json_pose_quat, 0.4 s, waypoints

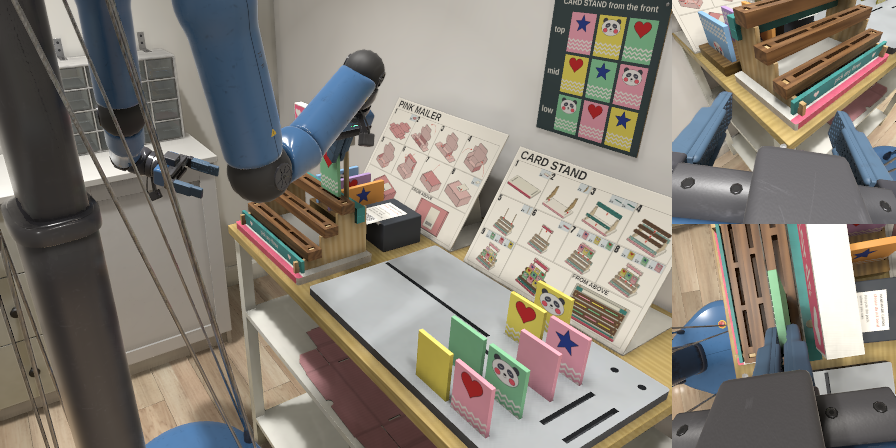R 449 16 259, 7 49 -87, 100 -9 3, 7. L 304 376 119, 65 -72 -25, -76 -62 -19, 94. Base. Camera -253 -914 666, 54 72 -44, 80 -61 -1
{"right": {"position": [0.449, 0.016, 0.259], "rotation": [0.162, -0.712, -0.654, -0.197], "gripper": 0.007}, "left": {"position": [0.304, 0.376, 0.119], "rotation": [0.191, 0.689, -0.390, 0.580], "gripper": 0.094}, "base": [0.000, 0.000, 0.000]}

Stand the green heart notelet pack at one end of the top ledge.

{"right": {"position": [0.450, 0.016, 0.251], "rotation": [0.165, -0.712, -0.654, -0.197], "gripper": 0.004}, "left": {"rotation": [0.196, 0.687, -0.395, 0.578]}, "base": [0.000, -0.001, 0.000]}
